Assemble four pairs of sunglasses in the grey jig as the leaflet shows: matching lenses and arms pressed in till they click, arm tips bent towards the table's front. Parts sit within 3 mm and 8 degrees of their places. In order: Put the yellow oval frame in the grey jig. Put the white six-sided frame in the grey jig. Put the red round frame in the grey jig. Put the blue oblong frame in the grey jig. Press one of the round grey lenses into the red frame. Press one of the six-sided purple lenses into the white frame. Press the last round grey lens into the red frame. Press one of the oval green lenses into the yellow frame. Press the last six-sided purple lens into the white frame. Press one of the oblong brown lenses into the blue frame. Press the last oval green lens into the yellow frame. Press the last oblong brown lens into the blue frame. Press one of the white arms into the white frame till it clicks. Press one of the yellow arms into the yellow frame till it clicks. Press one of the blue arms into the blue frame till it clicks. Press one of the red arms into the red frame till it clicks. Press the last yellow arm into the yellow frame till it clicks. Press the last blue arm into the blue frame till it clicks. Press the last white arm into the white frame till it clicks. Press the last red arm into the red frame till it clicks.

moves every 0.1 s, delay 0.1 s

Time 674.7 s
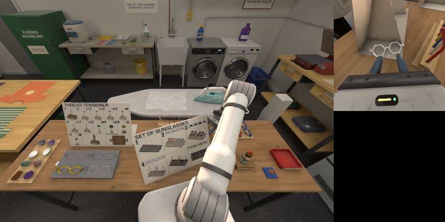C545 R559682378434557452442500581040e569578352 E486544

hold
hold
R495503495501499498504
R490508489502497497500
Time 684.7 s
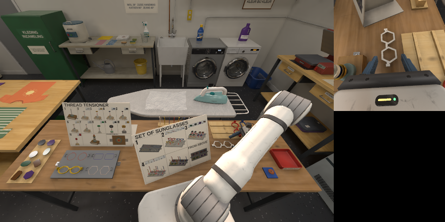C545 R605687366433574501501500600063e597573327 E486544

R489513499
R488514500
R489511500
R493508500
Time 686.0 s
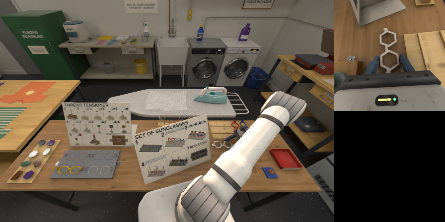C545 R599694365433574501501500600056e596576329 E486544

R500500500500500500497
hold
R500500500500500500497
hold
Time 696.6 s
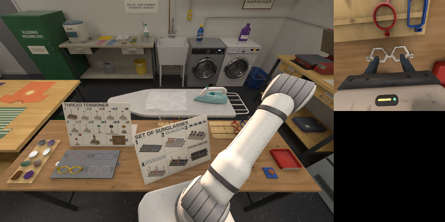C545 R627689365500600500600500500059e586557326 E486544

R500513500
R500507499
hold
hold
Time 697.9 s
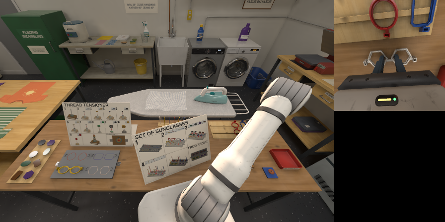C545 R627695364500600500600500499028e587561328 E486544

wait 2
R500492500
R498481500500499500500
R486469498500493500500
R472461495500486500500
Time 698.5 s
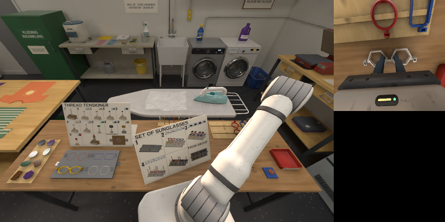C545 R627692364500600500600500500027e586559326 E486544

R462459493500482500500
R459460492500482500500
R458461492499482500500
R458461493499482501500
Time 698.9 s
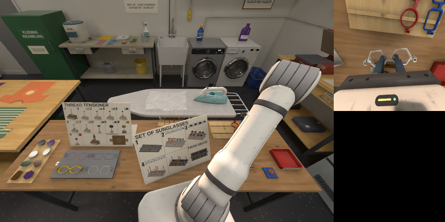C545 R613676362500600501598499522027e574543321 E486544

R457461493500482501500
R457461492500482501500
R457461492500482501500
R457462492499482501500
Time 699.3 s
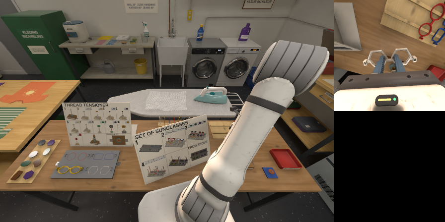C545 R595659359501600500589499547027e558530311 E486544

R458462493500482500500
R458462493500481500500
R457462492500481501500
R456463492499482501500
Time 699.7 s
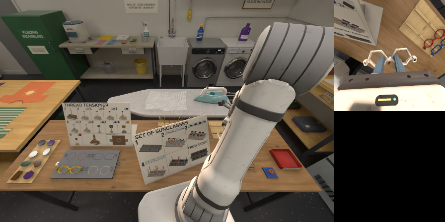C545 R578644356501600501573499568027e542521298 E486544

R453466492499482501500
R450471492500482501500
R448476491500482501500
R447481490500482501500
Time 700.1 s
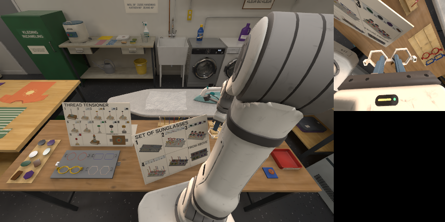C545 R559630352501600500553499585027e530516283 E486544

R445485491499482501500
R444488491499482501500
R443491491500482501500
R443494490500482501500
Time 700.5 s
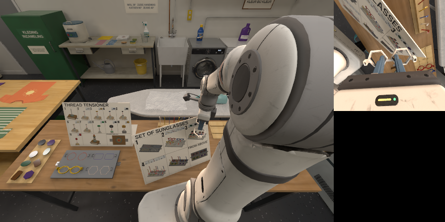C545 R536623348501600500530500596027e526515270 E486544

R443497489500482501500
R443498490500482501500
R442498491499482501500
R442498491499481501500
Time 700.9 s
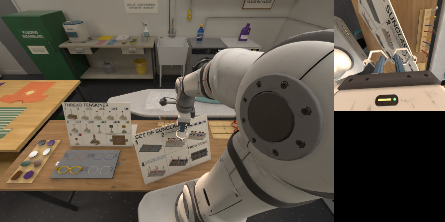C545 R513622344501600501504499600027e526515265 E486544

R442498490499481501500
R442498490500482502500
R442498490500482502500
R442498491499482501500
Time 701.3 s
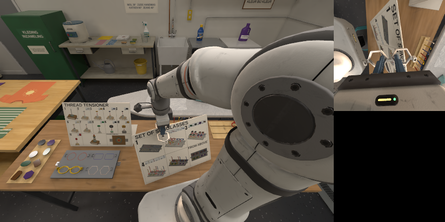C545 R489621340501600500477500597027e526515269 E486544

R442499490499482500500
R441501490500482501500
R442506490500482501500
R444512491499482501500
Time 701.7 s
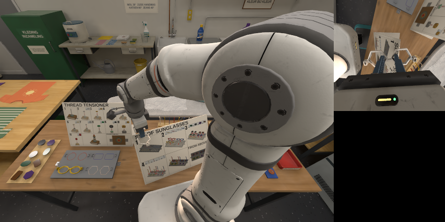C545 R466620336501600500453500588027e520516276 E486544

R446521492499482501500
R449528492500482501500
R453534492500482501500
R456538492500482501500
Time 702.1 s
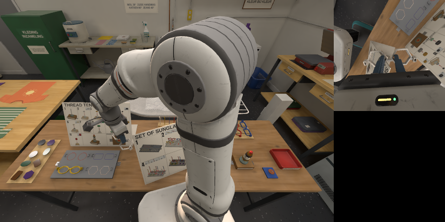C545 R444628332501600500432500573027e505518285 E486544

R459542493500482501500
R461545494500482501500
R464546494500482501500
R465547494500482501500
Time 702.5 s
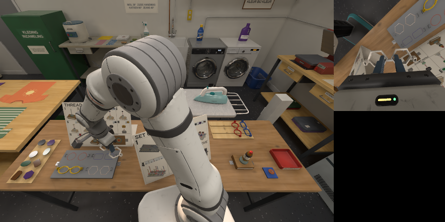C545 R427645329501600500415500553027e487526293 E486544

R465547494500482501500
R465548495500482500500
R465548495500481500500
R466547494500481501500
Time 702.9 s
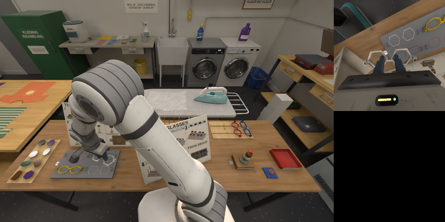C545 R413664327501600500404500530027e469537298 E486544

R470542494500482501500
R475537495500484501500
R484529498500490501500
R492522499
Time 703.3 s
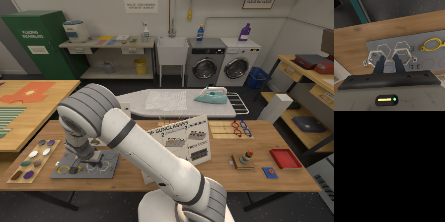C545 R400681324500600500400500504027e455551301 E486544

R497512500
R499504500500500500500
hold
hold
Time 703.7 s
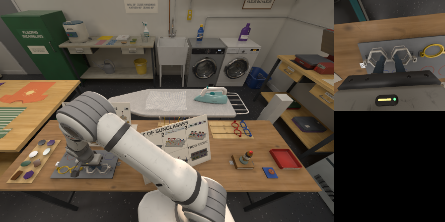C545 R398687324500600500400500501027e451556302 E486544

hold
hold
hold
R501500499
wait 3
R500505500
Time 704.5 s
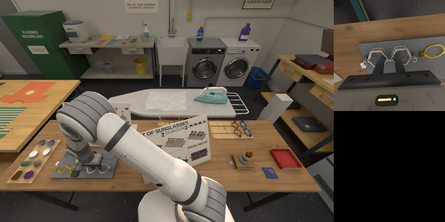C545 R398687324500600500400500501027e451556302 E486544

R500510499
R500511499
R499507499
R500505500
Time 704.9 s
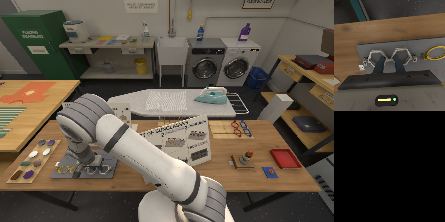C545 R398691324500600500400500501027e450558302 E486544

R500504500
hold
hold
hold
R500500500500500500513
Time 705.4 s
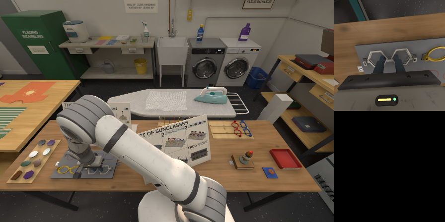C545 R398692324500600500400500501027e449559302 E486544

hold
hold
hold
R500496500
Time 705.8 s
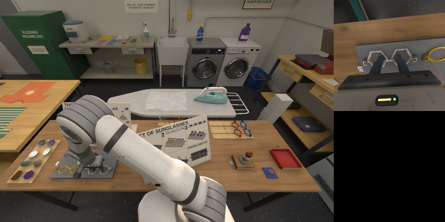C545 R398692324500600500400500501040e449559302 E486544

R500488500
R506478507500502500500
R515471521500506500500
R523469535500510500500
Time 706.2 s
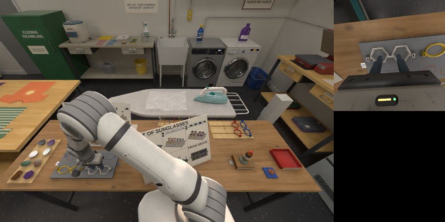C545 R400686326500600500400500503040e452556302 E486544

R528473543500511500500
R531477545500510500500
R532479545500510500500
R534479543500511500500
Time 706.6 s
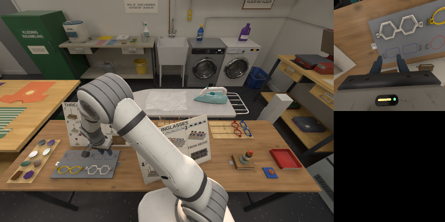C545 R411675343499600500402499518040e462548309 E486544

R536478541500511499500
R539477538500510499500
R542476535500510500500
R544476531500510500500
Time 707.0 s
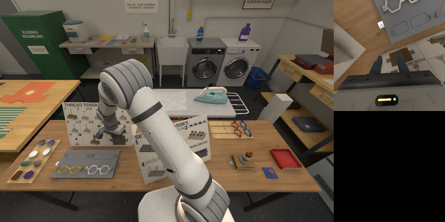C545 R427666360500600500405500532040e474542315 E486544

R547477528500511499500
R549479525501511499500
R551482522501510499500
R554485519500510500500
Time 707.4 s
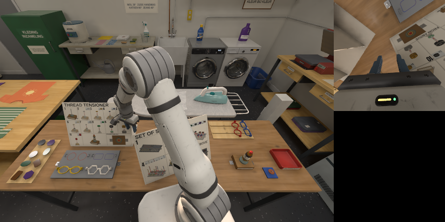C545 R447657371500600500412500547040e487536317 E486544

R555488518500510500500
R556491517500511499500
R556492516500511499500
R556493515500510499500
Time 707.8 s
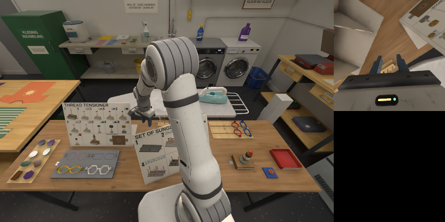C545 R470652379500600500420500560040e500531318 E486544

R557495515500510500500
R557496515500510500500
R557496514500511499500
R558496513500511499500
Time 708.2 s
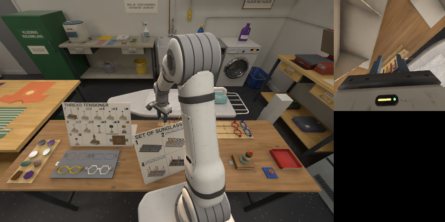C545 R494650385499600500429500571040e511529318 E486544

R558496513500510499500
R558496513500510499500
R558496512500510499500
R558496510501511499500
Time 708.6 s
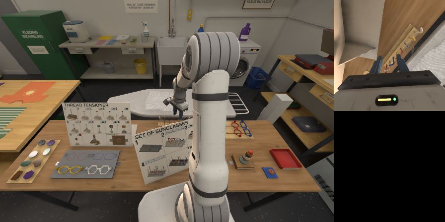C545 R518648390500600499441500581040e521529320 E486544

R558496508501511500500
R559496506500510500500
R559497506500510499500
R559501505500510499500
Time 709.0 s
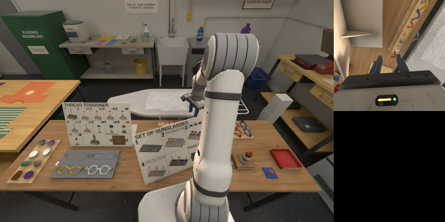C545 R542647393499600500454500589040e531529321 E486544

R558505504500511499500
R557512503500511499500
R556518503500510499500
R554523503500510500500
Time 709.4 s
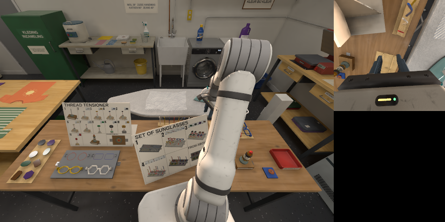C545 R566650394500600500468500595040e542533325 E486544

R553526504500510500500
R553527504500511499500
R552527503500511499500
R552528503500510499500
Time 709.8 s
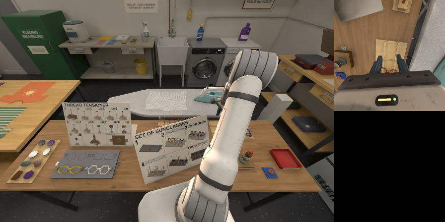C545 R589660396500600500483500598040e555542331 E486544

R552528503501510500500
R552528503501511500500
R551528503500511499500
R548528503500510499500
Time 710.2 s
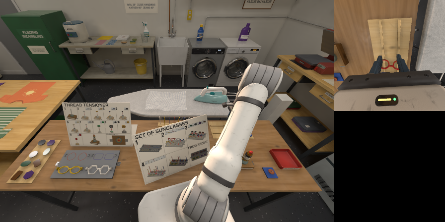C545 R610672397499600500498500600040e569554336 E486544

R543526503500510499500
R533522502500508499500
R520518502500505499500
R509513501
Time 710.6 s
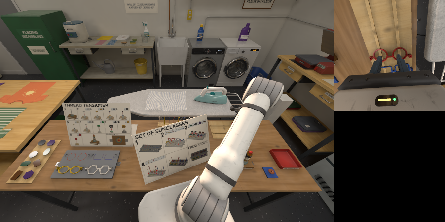C545 R626682398500600499510501599040e580567339 E486544

R503506500
R501501500501500500500
hold
hold
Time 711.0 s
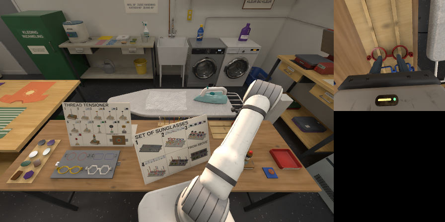C545 R628685398500600500512500599040e582570340 E486544

R499508500
R499515500
R499517500
R500513500
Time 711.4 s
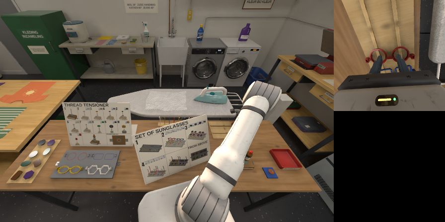C545 R628689398500600500512500599040e582572341 E486544

R500507500
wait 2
R500500500
R500500500500500500460
hold
